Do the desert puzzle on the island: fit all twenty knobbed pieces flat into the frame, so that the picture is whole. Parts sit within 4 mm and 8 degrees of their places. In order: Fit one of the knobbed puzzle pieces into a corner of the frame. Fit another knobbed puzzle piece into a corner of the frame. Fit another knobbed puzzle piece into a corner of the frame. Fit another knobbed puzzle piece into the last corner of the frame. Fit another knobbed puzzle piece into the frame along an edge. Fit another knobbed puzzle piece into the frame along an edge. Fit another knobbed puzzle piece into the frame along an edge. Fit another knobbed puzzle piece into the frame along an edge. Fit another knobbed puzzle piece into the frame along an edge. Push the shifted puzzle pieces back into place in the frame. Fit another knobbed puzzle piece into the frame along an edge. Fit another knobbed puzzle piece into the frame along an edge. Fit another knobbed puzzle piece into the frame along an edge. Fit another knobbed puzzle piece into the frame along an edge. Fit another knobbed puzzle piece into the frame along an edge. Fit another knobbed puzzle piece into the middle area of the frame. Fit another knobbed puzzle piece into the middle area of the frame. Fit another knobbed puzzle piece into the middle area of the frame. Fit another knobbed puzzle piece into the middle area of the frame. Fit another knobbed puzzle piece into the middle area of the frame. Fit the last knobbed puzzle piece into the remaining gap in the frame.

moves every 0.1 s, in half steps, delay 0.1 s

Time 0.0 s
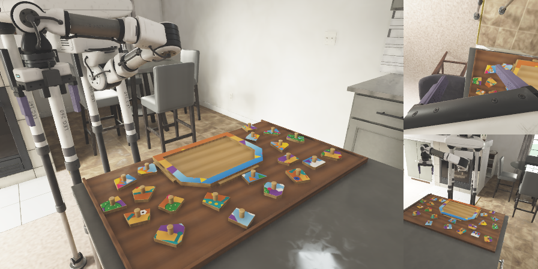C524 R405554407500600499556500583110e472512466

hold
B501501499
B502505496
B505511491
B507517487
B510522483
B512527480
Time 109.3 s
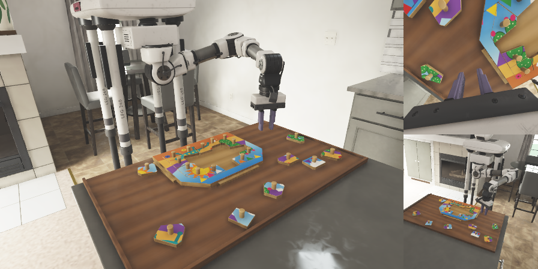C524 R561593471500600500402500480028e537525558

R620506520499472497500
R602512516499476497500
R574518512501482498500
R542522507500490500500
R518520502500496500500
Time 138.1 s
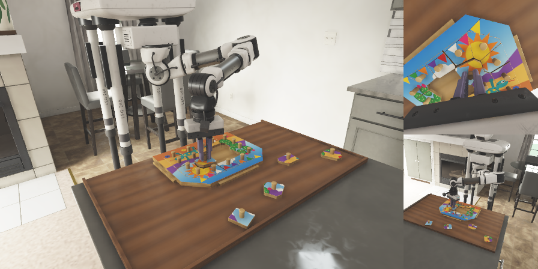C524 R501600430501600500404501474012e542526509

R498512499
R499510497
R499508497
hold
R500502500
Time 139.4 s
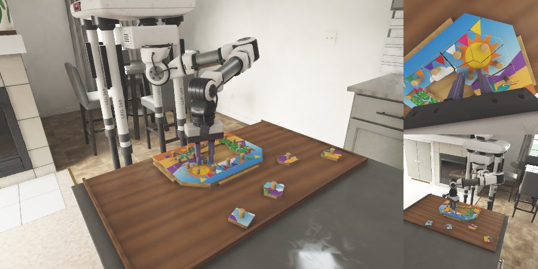C524 R501603430501600500404501474029e542527508

R500488500
R500468500
R506458483500492500500e496490492
R515460452500478500500e490488467
R527472418500462500500e484492440
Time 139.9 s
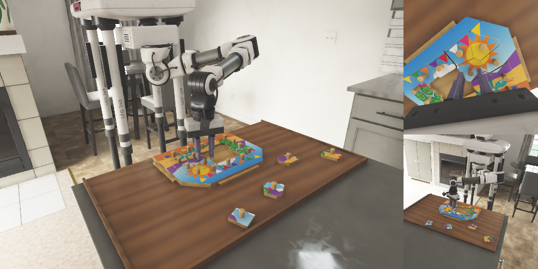C524 R501597429501600500404501472029e542525508

R538484390500450500500
R542494377500442500500
R544500371501440498500
R545502369499440497500
R545502369498438499500
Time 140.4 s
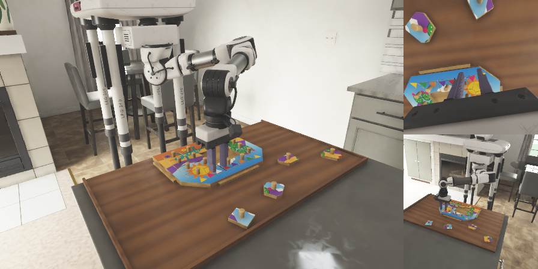C524 R511593401501600501426501432029e535526487

R543506380498442499500
R536514396498450499500
R527520425499464497500
R516526457499480497500
R509520480499492497500
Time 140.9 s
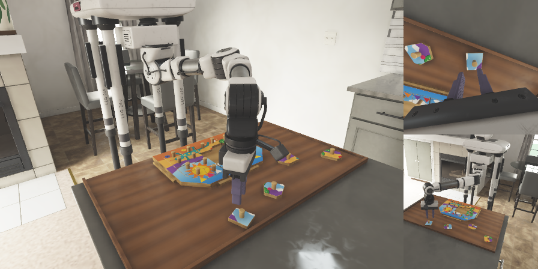C524 R521595372501600500465501406029e519532462

R504512493
hold
hold
hold
hold
hold
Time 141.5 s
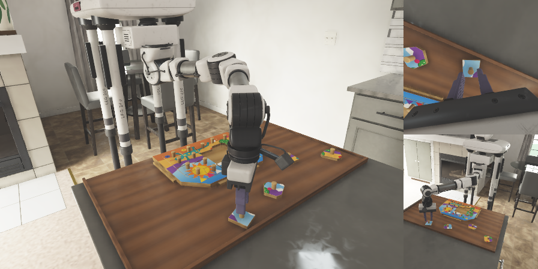C524 R522598369502600500468501405029e517535460

hold
R500512500
R500522500
R500528500
R498524499500498500478
R498514499
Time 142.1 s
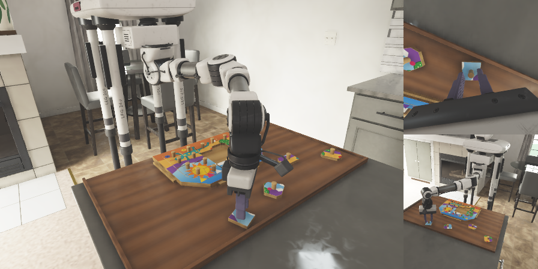C524 R522602369502600500468501405029e517536460

R500504500
hold
hold
hold
R500496500
R500480500
